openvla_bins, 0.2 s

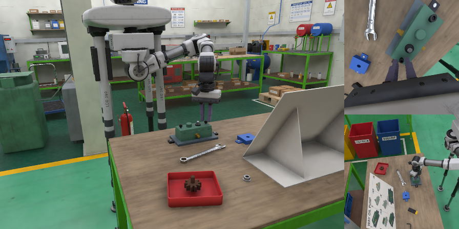R 142 15 998, 3 95 31, -92 -10 39, 19. Base. Camera 414, -3 -95 -31

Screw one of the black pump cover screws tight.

128 130 128 128 127 128 0 128 128 128
